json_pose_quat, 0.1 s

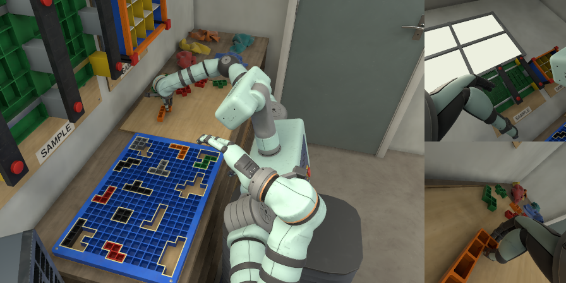R 627 -459 35, 0 0 -100, 18 -98 0, 20, tips 12 23 104, 18 55 105, 4 56 105. L 197 264 475, 65 -48 -58, -63 7 -77, 81, tips 13 10 103, 18 -89 104, 3 -90 105. Base. Camera 76 763 954, 20 -73 -65, -96 -27 2
{"right": {"position": [0.627, -0.459, 0.035], "rotation": [0.002, 0.996, 0.089, 0.000], "gripper": 0.020, "thumb": [0.012, 0.023, 0.104], "index": [0.018, 0.055, 0.105], "middle": [0.004, 0.056, 0.105]}, "left": {"position": [0.197, 0.264, 0.475], "rotation": [0.138, -0.522, 0.719, -0.437], "gripper": 0.081, "thumb": [0.013, 0.010, 0.103], "index": [0.018, -0.089, 0.104], "middle": [0.003, -0.090, 0.105]}, "base": [0.000, 0.000, 0.000]}

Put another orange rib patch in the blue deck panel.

{"right": {"position": [0.627, -0.458, 0.055], "gripper": 0.005, "thumb": [0.014, 0.038, 0.100], "index": [0.017, 0.044, 0.102], "middle": [0.004, 0.051, 0.103]}}
